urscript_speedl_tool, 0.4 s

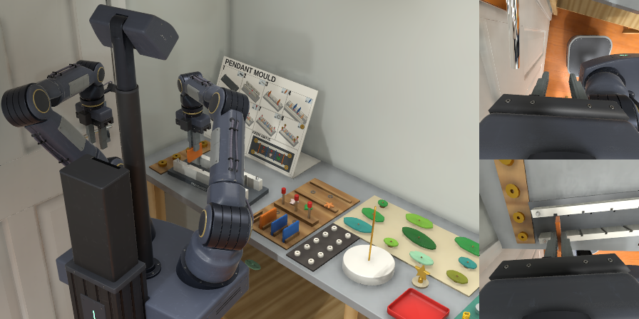R -149 1131 1946, 1 100 -1, 78 -1 -62, 7. L -424 1023 1785, 0 100 0, 78 0 -62, 41. Camera 1236, 0 52 85, 100 0 0

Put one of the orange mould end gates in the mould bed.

speedl(in_tool([0.002, -0.012, 0.019, 0.00, 0.00, 0.00]), a=5) # right
rq_move(254) # right
speedl(in_tool([0.000, 0.001, 0.000, 0.00, 0.00, 0.00]), a=5) # left
rq_move(161) # left
